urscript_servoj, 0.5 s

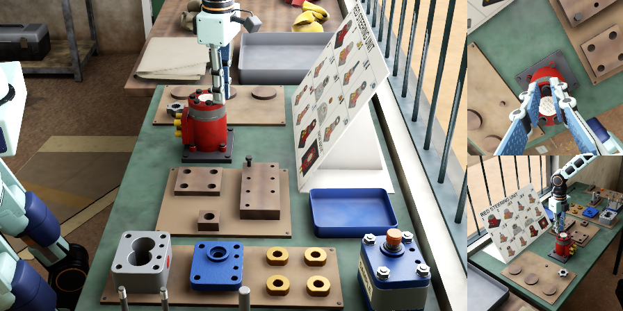R joints -9 30 -7 104 6 46 30, 514 29 968, 0 1 -100, -52 -86 -1, 19. Torso joints 401. Base. Camera 314 -1095 1527, 16 83 -53, 98 -21 -2
servoj([-0.1531, 0.5310, -0.1242, 1.8186, 0.0985, 0.7990, 0.5213])
rq_move(220)
set_torso([0.401])
set_base([0.000, 0.000, 0.0000])

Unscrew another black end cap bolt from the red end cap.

servoj([-0.0176, 0.5335, 0.0628, 1.8079, -0.0405, 0.8082, -0.1420])
rq_move(240)
